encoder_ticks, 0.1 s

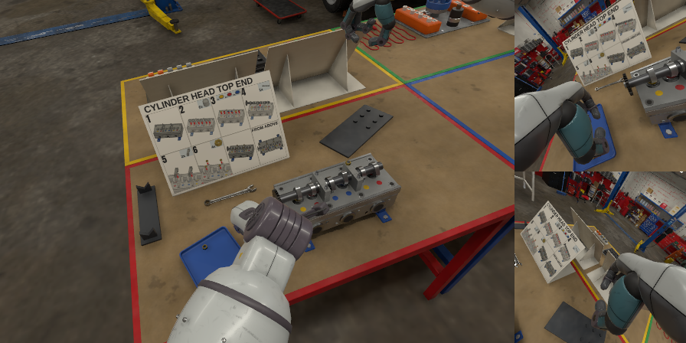R joints 151 51 -87 92 89 -82 31, 797 -257 363, 0 0 -100, 98 20 -1, 13, tips 24 35 134, 26 82 135, 9 55 92. L joints 136 72 -88 133 69 -79 64, 619 264 127, 0 -1 -100, -100 -2 0, 10, tips 24 -37 133, 26 -80 135, 8 -55 93. Torso joints 324. Base. Camera 303 428 752, 58 -35 -73, -59 -80 -9
3772,2629,1057,3093,3066,1115,2403,13,24,35,134,26,82,135,9,55,92,3599,2869,1041,3567,2833,1144,2779,10,24,-37,133,26,-80,135,8,-55,93,324,0,0,2048

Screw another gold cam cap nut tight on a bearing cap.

3771,2629,1057,3094,3065,1116,2403,13,24,34,134,25,83,135,9,55,92,3600,2867,1013,3575,2788,1094,2881,10,24,-36,133,26,-80,135,8,-55,93,325,0,0,2048
